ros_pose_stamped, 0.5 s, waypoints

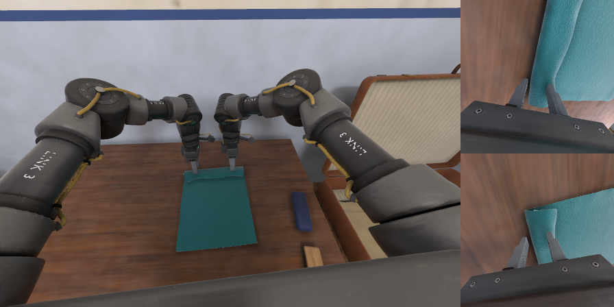R 554 -57 162, -25 0 -97, -97 0 25, 38. L 554 106 161, -25 0 -97, -97 1 25, 38. Base. Head -6 49. Camera 128 -7 728, 66 -7 -75, -10 -100 0
right_pose: {position: {x: 0.5536, y: -0.0574, z: 0.1621}, orientation: {x: 0.702, y: -0.701, z: -0.088, w: 0.087}}
right_gripper: {position: 0.0377}
left_pose: {position: {x: 0.5536, y: 0.1060, z: 0.1608}, orientation: {x: 0.700, y: -0.703, z: -0.088, w: 0.090}}
left_gripper: {position: 0.0379}
base: {forward: 0.0000, left: 0.0000, turn_left: 0.000}
head: {pan: -0.099, tilt: 0.851}

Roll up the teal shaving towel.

right_pose: {position: {x: 0.5509, y: -0.0571, z: 0.1418}, orientation: {x: 0.703, y: -0.702, z: -0.080, w: 0.080}}
right_gripper: {position: 0.0307}
left_pose: {position: {x: 0.5499, y: 0.1062, z: 0.1403}, orientation: {x: 0.701, y: -0.704, z: -0.078, w: 0.078}}
left_gripper: {position: 0.0309}
